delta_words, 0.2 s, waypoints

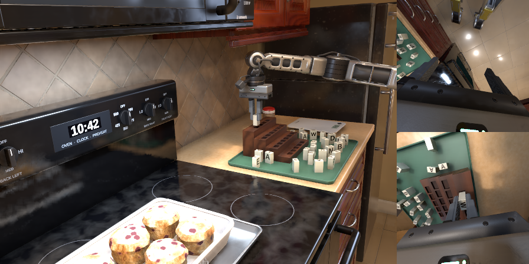R 193 325 1215, 0 100 0, -83 0 56, 15. L 547 193 785, 0 100 0, 25 0 -97, 110. Camera 470, -2 29 96, 100 6 0

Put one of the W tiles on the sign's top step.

R down 2 near 1 tipaway 0 close 15 L right 0 tipaway 0
